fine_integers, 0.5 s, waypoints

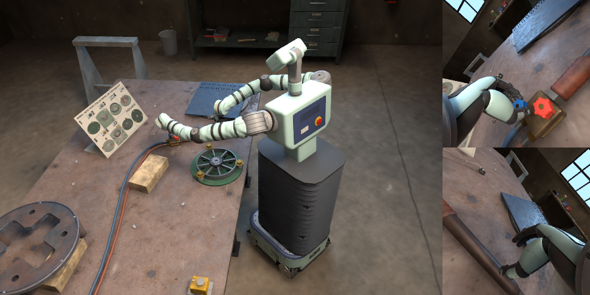R 514 135 100, 0 -1 -100, 91 -41 0, 50, tips 12 8 104, 20 70 106, 5 71 105. L 660 388 63, 0 0 -100, -85 52 0, 17, tips 19 -24 104, 20 -53 104, 5 -55 104. Base. Camera -826 1068 1361, 61 -43 -67, -62 -78 -7
51378,13481,10021,26363,16976,-90,5031,1236,765,10426,2030,7048,10572,547,7064,10531,65998,38785,6348,15348,-27360,-9,1706,1868,-2421,10399,1997,-5301,10445,514,-5473,10432,0,0,0

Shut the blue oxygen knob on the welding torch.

51363,13472,10040,26361,16975,-89,5085,1242,774,10428,2032,7041,10575,550,7070,10493,65890,38827,8735,15344,-27348,-21,3701,1501,-1353,10402,2001,-6356,10450,517,-6571,10445,24,-12,-2
